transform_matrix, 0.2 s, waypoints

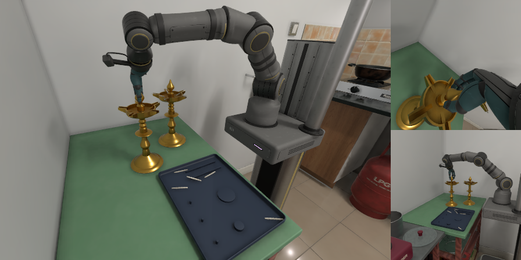R 550 -98 277, 0 1 -100, -17 -98 -1, 28, tips 13 18 105, 18 58 105, 4 59 105. Base. Camera 664 483 467, -44 -76 -48, -88 48 4
matrix: 0.985 -0.174 0.005 0.550 -0.174 -0.985 0.008 -0.098 0.003 -0.009 -1.000 0.277; gripper: 0.028; thumb: 0.013 0.018 0.105; index: 0.018 0.058 0.105; middle: 0.004 0.059 0.105
base: 0.000 0.000 0.000

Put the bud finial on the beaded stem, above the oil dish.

matrix: 0.928 0.373 -0.001 0.550 0.373 -0.928 0.009 -0.097 0.003 -0.008 -1.000 0.277; gripper: 0.033; thumb: 0.012 0.016 0.105; index: 0.018 0.060 0.105; middle: 0.004 0.061 0.105
